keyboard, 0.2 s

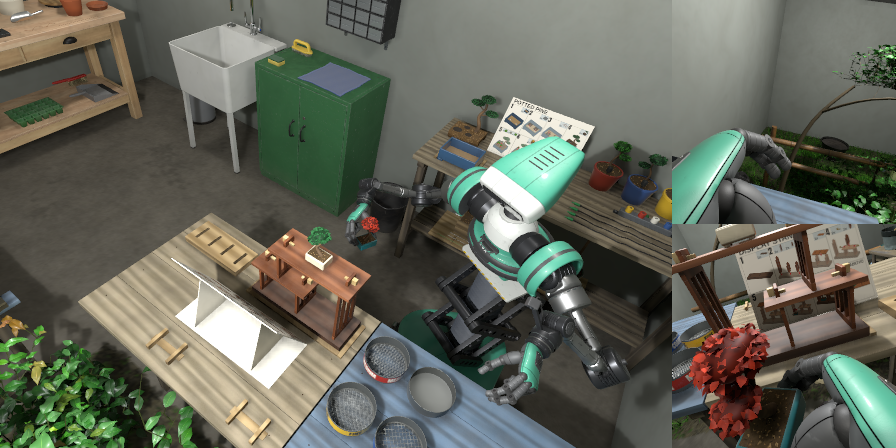R 207 1158 1127, 38 61 -69, -87 0 -48, 67, tips 15 4 125, 23 86 126, 7 86 125, -9 41 57, -21 39 53. L 427 912 456, -81 58 -13, 7 31 95, 58, tips 15 -10 124, 23 -84 125, 6 -83 125, -10 -40 66, -21 -39 59. Base. Camera 2112, 6 69 72, 100 -9 0

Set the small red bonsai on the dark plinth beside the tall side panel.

R> x15 L> x1 B -5 8 -0.2
